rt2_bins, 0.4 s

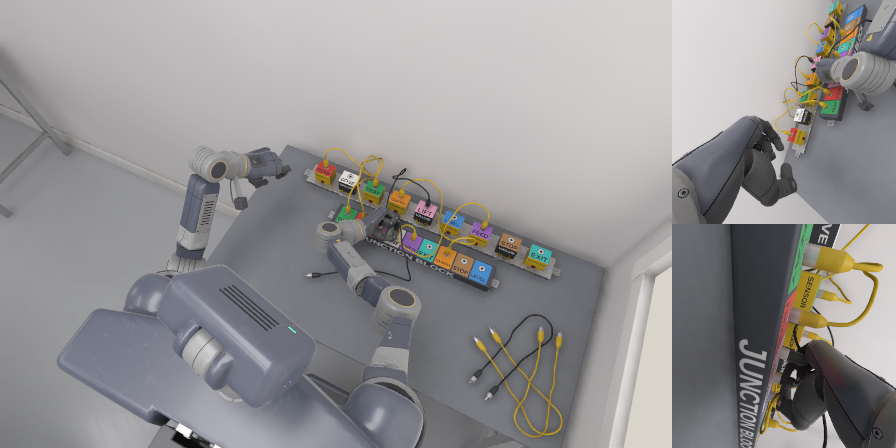R 620 -50 50, 21 -87 -44, 98 21 5, 1, tips 14 36 105, 18 58 108, 6 46 63, -10 43 56, -22 42 51. L 520 292 228, 23 14 -96, -77 64 -9, 10, tips 17 -29 106, 17 -65 108, 6 -43 74, -10 -40 66, -22 -39 60. Base. Camera -14 -200 1236, 42 24 -87, 45 -89 -3

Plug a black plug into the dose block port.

0 129 128 135 128 128 128 255 128 128 128 128 128 128 128 128 128 128 128 128 128 128 128 128 128 128 128 128 128 228 128 128 128 128 128 128 128 128 128 128 128 128 128 128 128 128 128 128
